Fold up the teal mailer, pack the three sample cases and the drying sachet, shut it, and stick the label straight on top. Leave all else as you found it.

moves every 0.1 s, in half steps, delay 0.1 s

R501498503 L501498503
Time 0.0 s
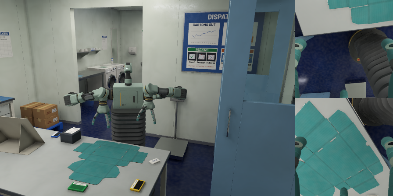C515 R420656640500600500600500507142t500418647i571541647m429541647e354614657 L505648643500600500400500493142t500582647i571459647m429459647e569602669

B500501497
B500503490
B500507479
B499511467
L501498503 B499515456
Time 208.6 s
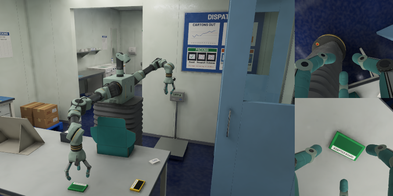C515 R407680512500600500403500525091t500446646i547526646m453527647e393603579 L552620747500600500597500476037t500527647i522487647m477486647e532558814

hold
Re512478492 Le502498496
R498496504500500500500
hold
R501496503
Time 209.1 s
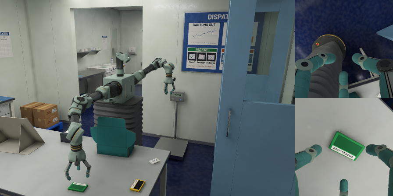C515 R407680512500600500403500525091t500446646i547526646m453527647e394600578 L552620747500600500597500476037t500527647i522487647m477486647e532557814

hold
hold
hold
R501526503
R504554502500498500500
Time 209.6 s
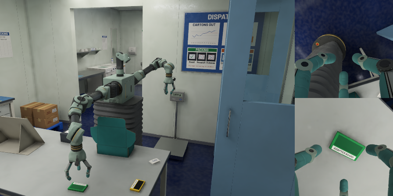C515 R408681512500600500403500525091t500446646i547526646m453527647e394600578 L552620747500600500597500476037t500527647i522487647m477486647e531557814

R506578500
R507584499e575526475
R503580497e578532478
R501572498e570544483
R498550499
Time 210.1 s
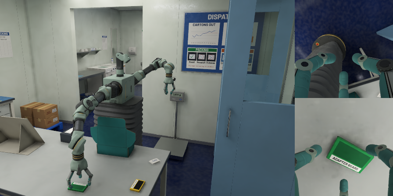C515 R409695511500600501403500523091t500446646i547526646m453527647e407604574 L552620747500600500597500476037t500527647i522487647m477486647e531558814

hold
hold
hold
hold
hold
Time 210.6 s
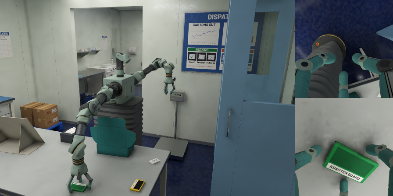C515 R409699511500600500403500524091t500446646i547526646m453527647e410607573 L552620747500600500597500476037t500527647i522487647m477486647e531558814

Rt500505500i496498500m504498500
Rt500512500i489494500m510494500
Rt500512500m510494500
Rt500512500i489494500m510494500
Rt500511500i490494500m510494500
Rt500503500i496498500m504498500
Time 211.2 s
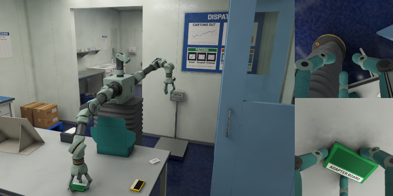C515 R409699511500600500403500524064t500462647i535520647m464520647e410607573 L552620747500600500597500476037t500527647i522487647m477486647e531558814

Rt500505499i491495498m509495498
Rt500510497i484492495m516491495
Rt500512496i483491494m517491494
hold
Ri484492495m517492495
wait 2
R498468504
R500438504
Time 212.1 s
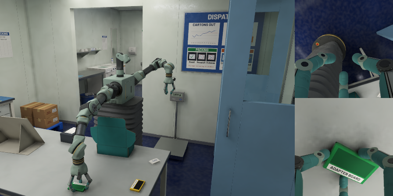C515 R409699511500600500403500524061t500463646i534519646m465519646e409607573 L552620747500600500597500476037t500527647i522487647m477486647e531558814

R502404505e430454517
R507384505e429452520 Le503494497
R515370506
R527362509
R542356509
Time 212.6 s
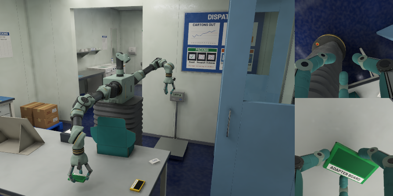C515 R411680512500600501403500524061t500463646i534519646m465519646e396598577 L552620747500600500597500476037t500527647i522487647m477486647e531557814

R556356512
R570362520500502500500
R581370529500504500500
R593382543500508500500i483493495m517493495
R603396553500512500500
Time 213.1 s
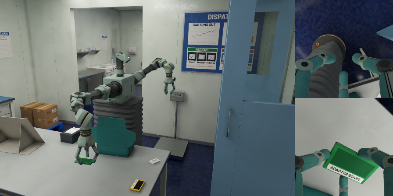C515 R424655515500600500403500525061t500463646i534519646m465519646e392592579 L552620747500600500597500476037t500527647i522487647m477486647e531557814

R610410565500516500500
R615422571500518500500
R617430574500520500500
R618432577502520501500
R616434580502520501500
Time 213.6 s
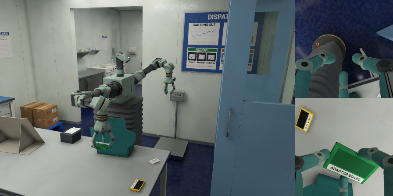C515 R445640528500600499407500536061t500463646i534519646m465520646e395591577 L552620747500600500597500476037t500527647i522487647m477486647e531557814

R617438583502520501500
R615440588500520500500
R613444594501522498500
R608448601501522498500
R605454606501522498500
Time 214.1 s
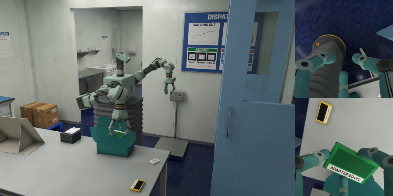C515 R467629544500600500412500548061t500463646i534519646m465520646e407594573 L552620747500600500597500476037t500527647i522487647m477486647e531557814

R601460613500520500500e580506483 Le502502496
R596464618500520500500e583496487
R592468622500520500500t500510498i483493495m518494495e582484490
R589470630500520500500e586478492
R584478632500520500500e582476495
